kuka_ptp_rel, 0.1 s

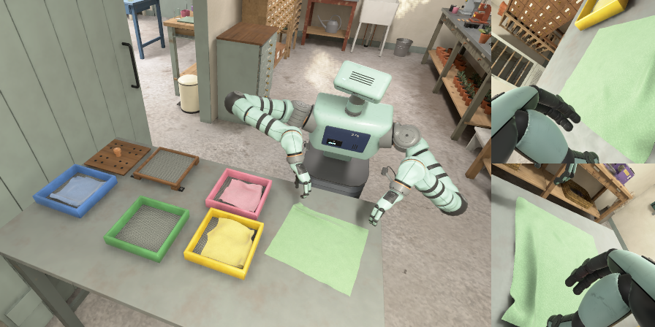R joints 114 82 -84 131 99 -59 55, 485 -127 105, 0 0 -100, 74 67 0, 38, tips 13 14 105, 18 65 106, 3 65 105. L joints 64 52 -18 127 98 -119 74, 520 148 101, 6 0 -100, -87 49 -5, 38, tips 13 -14 104, 18 -65 105, 3 -65 105. Torso joints 113. Base. Camera 1296 -103 858, -74 -23 -63, -33 94 4

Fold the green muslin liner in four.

R: PTP_REL {A1 0.54, A2 -1.01, A3 -1.18, A4 -0.67, A5 -2.21, A6 -1.42, A7 5.39}
R: GRIP(48.2)
L: PTP_REL {A1 0.96, A2 -1.02, A3 -1.36, A4 -1.84, A5 -1.46, A6 -0.16, A7 0.97}
L: GRIP(48.0)
